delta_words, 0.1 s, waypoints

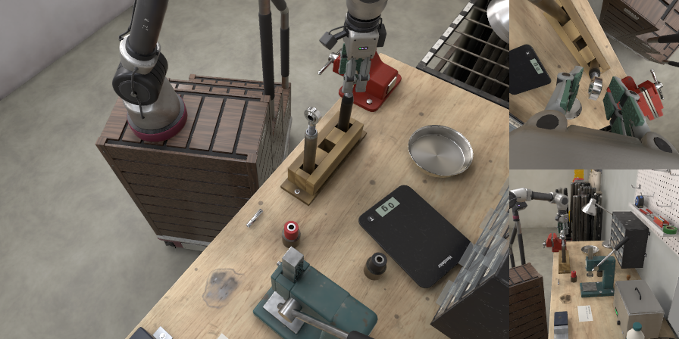R 174 699 682, 0 100 0, -2 0 100, 48. Camera 950, -6 84 53, 100 7 0

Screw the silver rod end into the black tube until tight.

R right 0 tipaway 0 close 38
